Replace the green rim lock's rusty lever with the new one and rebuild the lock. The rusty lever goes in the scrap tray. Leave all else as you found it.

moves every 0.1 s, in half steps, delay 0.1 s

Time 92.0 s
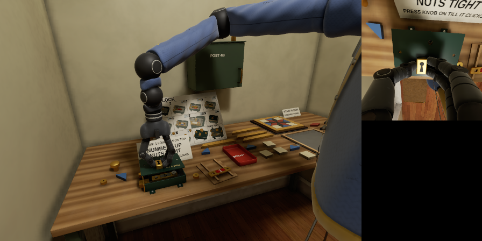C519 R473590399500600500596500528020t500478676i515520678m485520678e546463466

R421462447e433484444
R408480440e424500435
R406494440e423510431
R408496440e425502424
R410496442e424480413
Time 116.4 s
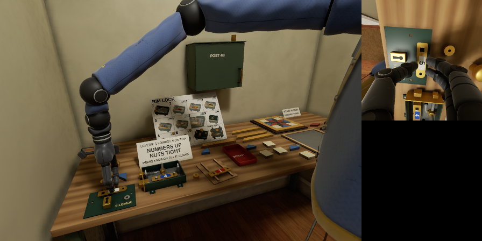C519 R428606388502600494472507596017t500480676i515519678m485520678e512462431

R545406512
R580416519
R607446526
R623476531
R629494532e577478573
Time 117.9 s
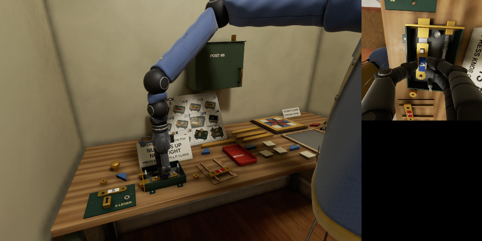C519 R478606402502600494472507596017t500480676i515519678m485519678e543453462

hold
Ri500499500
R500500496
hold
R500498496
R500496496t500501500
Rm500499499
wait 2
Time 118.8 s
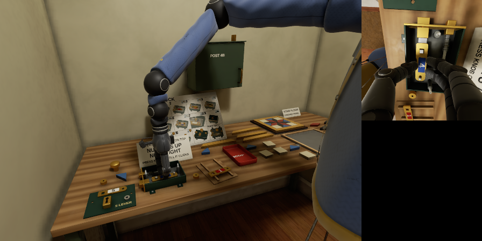C519 R478607402502600494472507596016t500480676i515519678m485519678e543454462

Rm500499500
Rt500504500m500501500
Rt500505500
Rt500505500i500501500
Rt500505500
Rt500505500
Rt500505500
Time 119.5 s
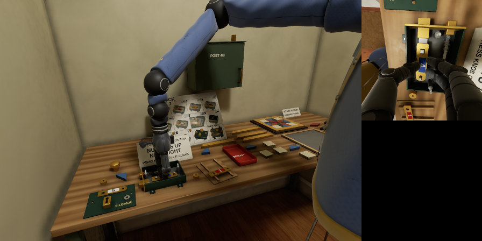C519 R478607402502600494472507596011t500486677i515520678m485520678e543454462

Rt500505500
Rt500507497i500494498m500495499
Rt500522488i500481493m500483494
Rt500534477i500471487m500472487
Rt500538473i500470485m500471485
hold
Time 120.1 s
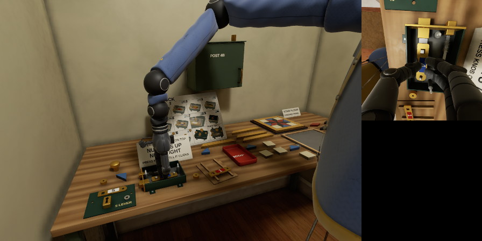C519 R478606401502600494472507596006t500489677i515517677m485517677e543454462

hold
R502490500
R502476500
R500466500
R498462500
R498448498
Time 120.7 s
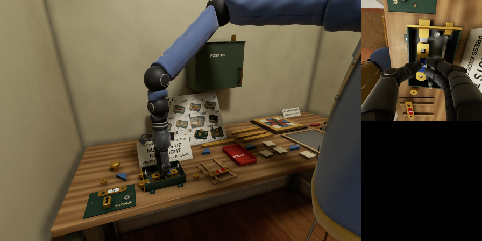C519 R478602402502600494472507596006t500489676i515517677m485517677e544451463

R491434495e505452491
R461430486
R424438477
R395462469
R382486467
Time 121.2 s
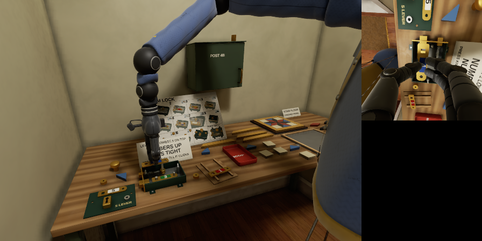C519 R468587399502600494472506596006t500489676i515517677m485517677e542441458

R380498467
R382500467
R384514466
R395534469
R426564479
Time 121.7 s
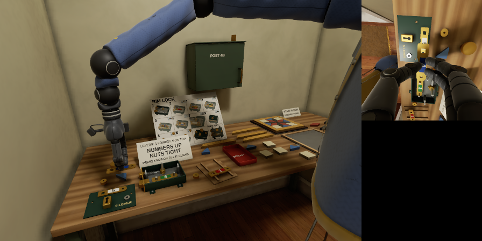C519 R437589391503600493472507596006t500489676i515517677m485517677e522446440

R457586488
R486582495
R498562498
R504540502
R504526500
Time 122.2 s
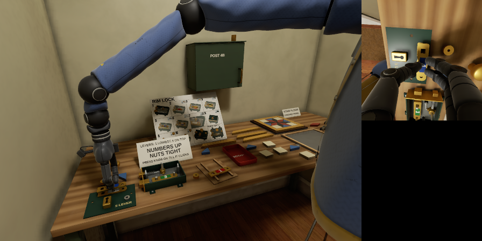C519 R428607389503600494472507596006t500489676i515518677m485517677e512461430

R502514498
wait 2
Rt500537475m500471486
Rt500528483i500477490m500477490
Rt500508494i500490497m500490497
Rt500493499i500500501m500500501
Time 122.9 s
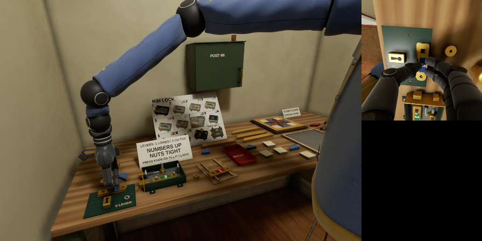C519 R428610389502600494472506596006t500489676i515517677m485517677e512464431

Rt500491501i500502501m500502501
Rt500491501
Rt500495501
Rt500499500i500503501m500503501
R502498496
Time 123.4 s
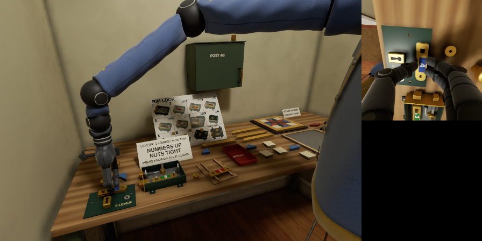C519 R428610389502600494472506596016t500479676i515518678m485518678e512464431

R502484496
R502464498
R506434501i500499500m500499500
R518412504
R549408512
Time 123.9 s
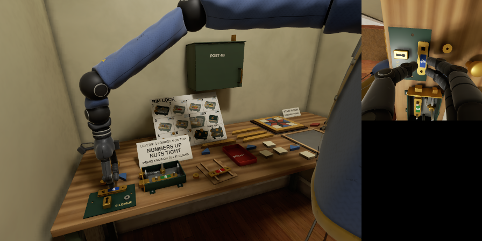C519 R429601389502600494472506596017t500480676i515519678m485519678e513459432

R584422518
R611450528
R623478533
R629496532
R629504530e576486567
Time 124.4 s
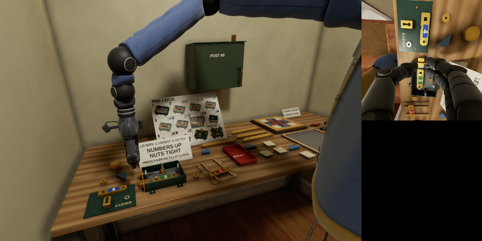C519 R454587396501600494472506596017t500480676i515519678m485519678e530443448

R619524527
R600548523
R561572512
R524576504
R504562498
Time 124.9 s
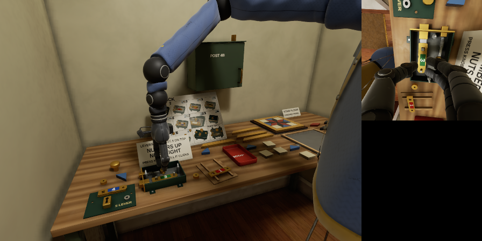C519 R478598402501600494472506596017t500480676i515519678m485519678e545446462

R500540498
R502526500
R502522498
R502514498
R500504496
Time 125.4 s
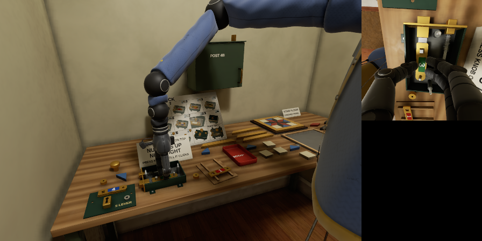C519 R478608402502600494472507596017t500480676i515519678m485519678e543455462

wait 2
R500498496
R500496496m500499499
Ri500499499
Rt500501500
Rt500501501
hold
Rt500504500i500501500m500501500
R500498498t500506499
Rt500506499
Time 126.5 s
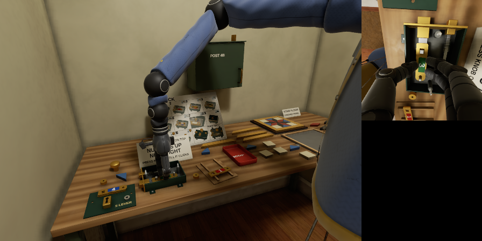C519 R478608402502600494472507596016t500481677i515519678m485519678e543455462

Rt500506499
Rt500505500
Rt500504500
Rt500506498i500495499m500495499
Rt500520489i500483494m500483494
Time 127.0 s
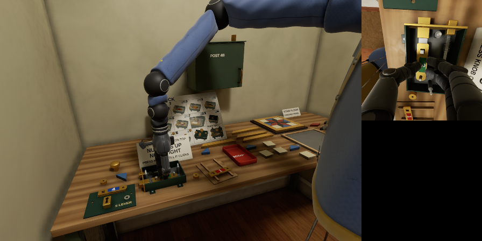C519 R478608402502600494472507596009t500488677i515520678m485520678e543455462

Rt500533478i500472487m500473487
Rt500537475i500471486m500471486
hold
hold
R502488500
R502476500
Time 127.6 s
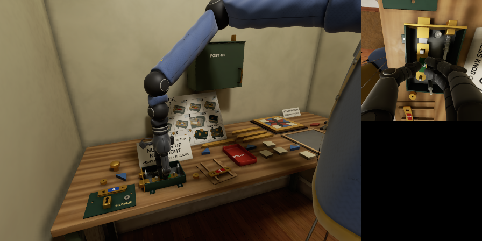C519 R478607402502600494472507596006t500488676i515517677m485517677e543455462

R500466498
R500462498e506472499
R498452500e506462495
R494442497e508464497
R471430489e497462486
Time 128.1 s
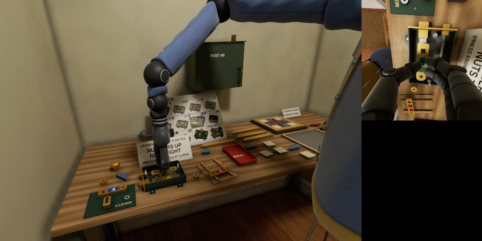C519 R478598402502600494472506596006t500489676i515517677m485517678e544448462

R442426483e477460470
R409450472
R387480468
R376498463
R376500465
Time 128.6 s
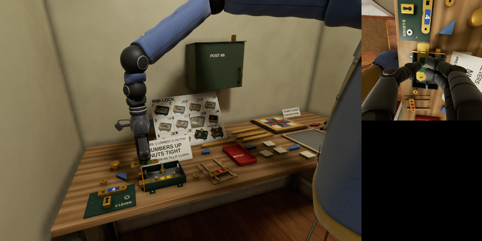C519 R457587396503600494472507596006t500489676i515517678m485517678e536441453

R380508467
R387524468
R415556474
R446582485
R477582494
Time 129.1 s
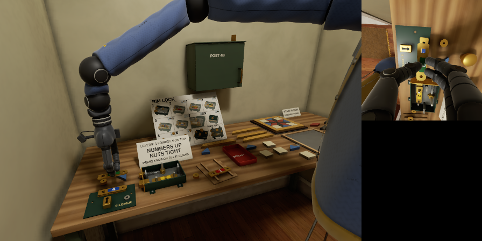C519 R430595389503600493472507596006t500489676i515517678m485517678e516451434

R494564497
R504542500
R504528500
R502514500
hold
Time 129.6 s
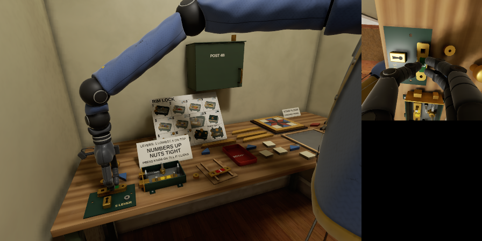C519 R428609388502600494472507596006t500489676i515517678m485517678e512462430

R502500498
hold
Rt500536475m500471485
Rt500527483i500478490m500478490
Rt500508495i500491497m500491497
Rt500493500i500500501m500501500
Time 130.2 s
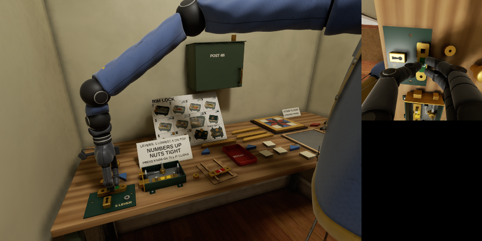C519 R428609389502600494472506596006t500489676i515517678m485517678e512463431

Rt500491501i500502501m500502501
Rt500491502
Rt500495501
Rt500499500i500504501
hold
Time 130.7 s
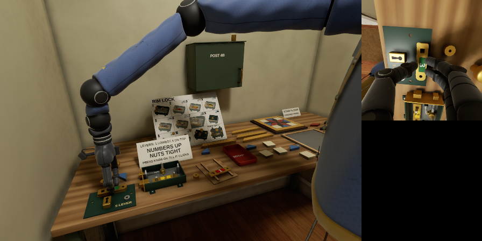C519 R428609389502600494472506596016t500479677i515518678m485518678e512463431

R500496498
R500482498
R502464498i500499500
R510436499
R522414504
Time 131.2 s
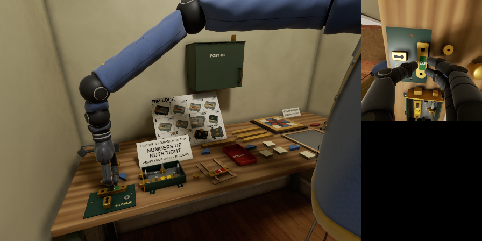C519 R428604388502600494472506596017t500480676i515520678m485519678e513461431

R555412513
R588426520
R613456530
R623482533
R629496532
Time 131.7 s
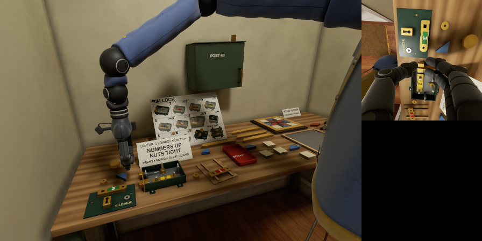C519 R448587394501600494472506596017t500480676i515519678m485519678e526444444

R627504531e576486567
R615528526e563504556
R596556521
R557576511
R520576504
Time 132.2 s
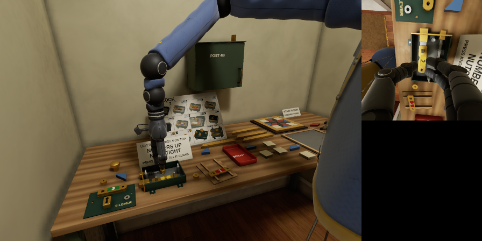C519 R477595401501600494472506596017t500480676i515519678m485519678e544444461

R504562498
R502540498
R500526498
R502522498
R502514496
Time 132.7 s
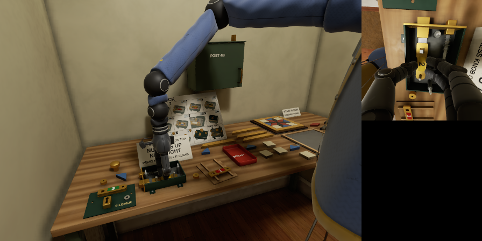C519 R478608402502600494472507596017t500480676i515519678m485519678e543454462

R500504496
Rt500499501
hold
Rt500498501m500499499
R500498498
R500496496
R500496496t500498501
Rt500498501
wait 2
Rt500505500i500494500m500496501
hold
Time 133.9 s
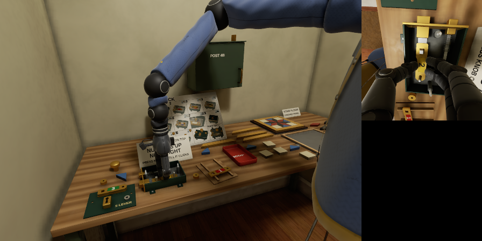C519 R478609402502600494472507596016t500481677i515519678m485518678e542455462

Rt500506499i500499499m500501500
Rt500506499i500501499
Rt500502500
Rt500504498i500494499m500494499
Rt500505497i500493498m500492498
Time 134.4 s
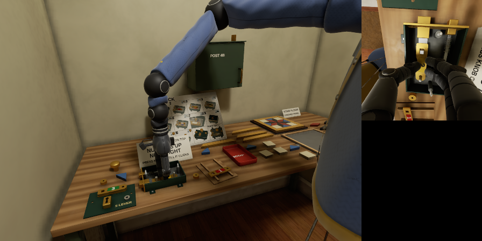C519 R478608402502600494472507596009t500487677i515518678m485519678e542455462

Ri500493498
Rt500507497i500494498m500494498
Rt500508497i500494498
Ri500493498m500494498
R502492498t500509496m500493498
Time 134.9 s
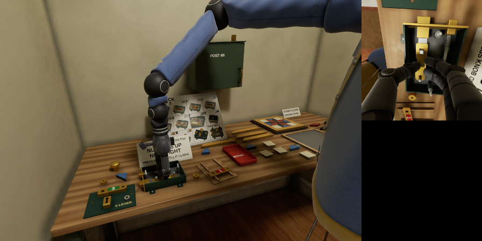C519 R478608402502600494472506596006t500486676i515514677m485515677e542455462

R502482498
R500470498t500511495i500492497m500492497
R500464498
R500460498t500512495i500490497m500491497
R500454498
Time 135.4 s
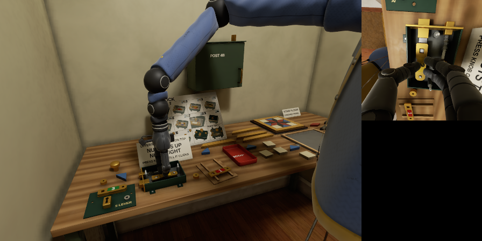C519 R478604402502600494472507596006t500486676i515514678m485514678e544452463

R489440495t500514494i500489496m500490496e503458492
R471424489
R438428482t500515493i500488495m500488495
R405458472
R382484467t500517492i500487494
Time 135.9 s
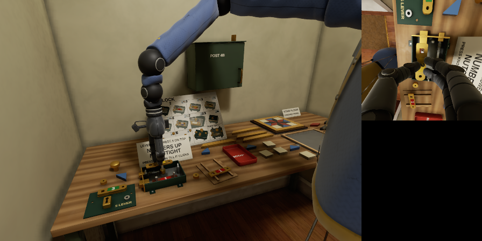C519 R472588400502600494472506596006t500486676i515514678m485514678e543441459

R374496463i500486494m500487494
R374502465
R376508465t500519491i500485493m500486494
R395532469
R421566475t500520490i500484493m500484493
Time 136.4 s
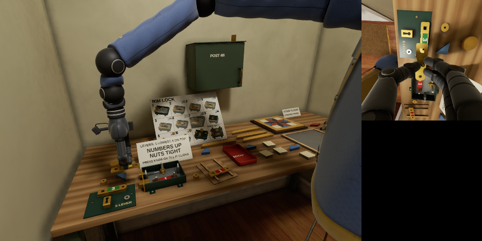C519 R440588392503600493472507596006t500486676i515514678m485514678e523446441

R453582486
R481576494t500522489i500483492m500483493
R498556498
R504538500t500523488i500482491m500482492
R502520502
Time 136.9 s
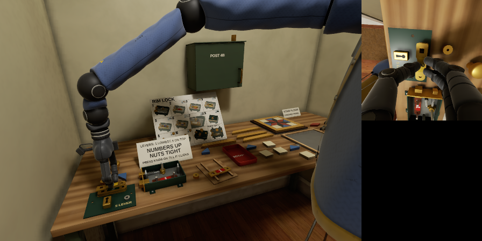C519 R428605388503600494472507596006t500486676i515514678m485514678e512461431

R502508500t500524487i500481491m500481491
hold
Rt500526486i500480490m500480490
hold
Rt500524487i500481491m500482491
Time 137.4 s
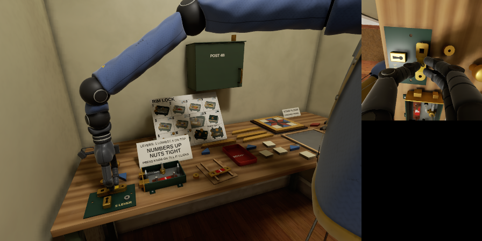C519 R428608389502600494472506596006t500486676i515514678m485514678e512462431

Rt500513494i500490496m500491496
Rt500499499i500501499m500501499
Rt500494500i500505500m500504500
Rm500505501
Rt500495501i500506502m500506502
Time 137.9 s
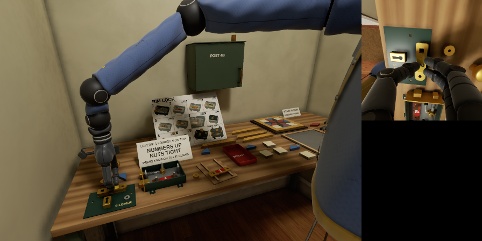C519 R428608389502600494472506596011t500483676i515516677m485516677e512462431

Ri500503501m500502501
Ri500501500
Ri500499500
R500488498
R500474498
R506450499
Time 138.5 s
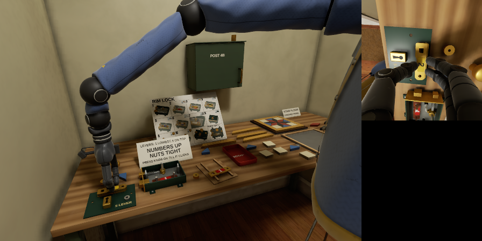C519 R428607389502600494472507596017t500480677i515519678m485519678e512462431

R516424503
R541414510t500501500
R576420517
R607446526
R623474531e575462574
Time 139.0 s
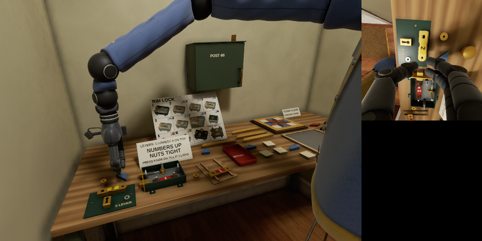C519 R439589392501600494472506596016t500480677i515519678m485519678e521448439

R627492531
R629498530
R619518529
R603550525
R572574516
